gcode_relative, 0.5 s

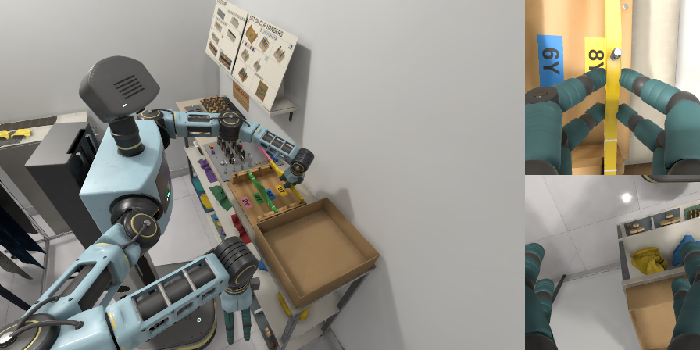R 290 -376 214, 0 0 -100, 0 100 0, 112, tips 19 -66 131, 19 66 131, -19 66 131, -19 -66 131. L 603 156 90, 3 42 -91, 95 27 16, 5, tips 19 11 130, 19 -10 130, -19 -12 131, -19 10 129. Base. Camera 260 -618 874, 20 71 -67, 98 -20 7

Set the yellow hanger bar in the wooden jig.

T2 G91 G1 X1.0 Y1.3 Z-1.8 A-0.6 B3.9 C0.0 S0.0
T2 M100 (index) 0.0 0.0 -1.4
T2 M100 (ring) 0.0 0.8 1.8
